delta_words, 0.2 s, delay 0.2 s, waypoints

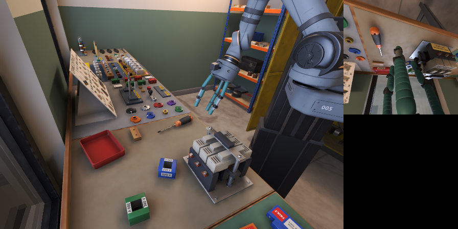R 160 360 626, -40 87 -28, 92 36 -17, 66. Base. Camera 1345, 2 54 84, 100 -4 0

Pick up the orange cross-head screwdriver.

R left 4 down 39 away 57 tipnear 29 cw 31 tipleft 1 B500500500
